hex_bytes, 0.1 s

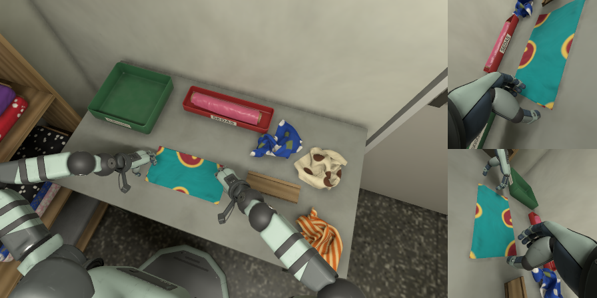R -7 843 253, -7 99 11, -50 -13 86, 39, tips 12 14 105, 18 66 105, 3 66 106, -11 65 102. L -292 909 334, -5 100 -3, -72 -5 -70, 53, tips 13 -7 104, 18 -72 105, 3 -73 105, -11 -73 102. Base. Camera 957, -1 91 41, 100 1 0

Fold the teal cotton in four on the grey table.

8008008008008008008248008008008008008008008008008008008007F479A7FA8237FD72869A8007ED8008008008008007E1800800818800800800800
